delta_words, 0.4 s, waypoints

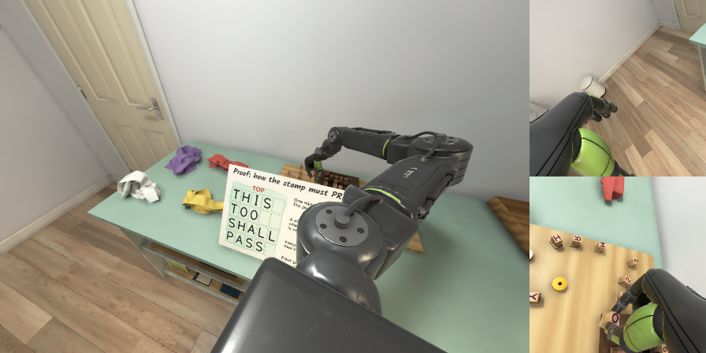R 218 509 598, 16 97 -18, -63 24 74, 4, tips 15 33 124, 16 59 125, 7 45 63, -10 43 56, -22 42 51. L -571 240 -69, 0 100 0, 87 0 -50, 96, tips 15 12 123, 21 -106 124, 4 -106 125, -13 -107 122, -28 -104 102. Base. Head -60 40. Camera 614, 0 65 76, 100 0 0

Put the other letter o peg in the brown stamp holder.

R right 40 away 10 tipaway 6 cw 24 tipleft 3 close 3t501511497i502490497m500500500r500500500l501499501 L up 1 away 1 tipaway 0 B500500500 E501500
